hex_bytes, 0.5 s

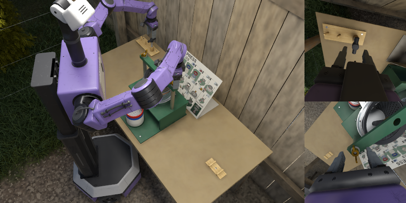R 99 1015 877, 0 100 0, -16 0 99, 66. L -21 1231 1511, 0 100 0, 58 0 -82, 50. Base. Camera 1394, -1 80 59, 100 1 0

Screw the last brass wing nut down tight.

6346267F87FD7FD6614B880080080080080080078A800800800
